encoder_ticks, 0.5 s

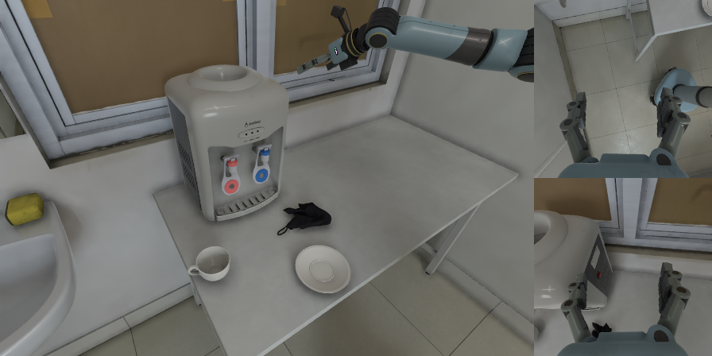R joints 9 59 84 25 -50 -138, 544 -706 427, 67 -49 -56, -59 -81 0, 104. L joints 35 16 69 37 -95 119, 591 288 299, 19 -38 -91, -86 -51 3, 104. Torso joints 653. Camera 498 158 669, 16 -77 -62, -98 -22 2
2155,2724,2998,2332,1483,475,104,2449,2230,2835,2468,970,3403,104,653

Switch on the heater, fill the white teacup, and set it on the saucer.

2153,2721,2995,2328,1490,476,104,2445,2230,2835,2469,973,3402,104,605
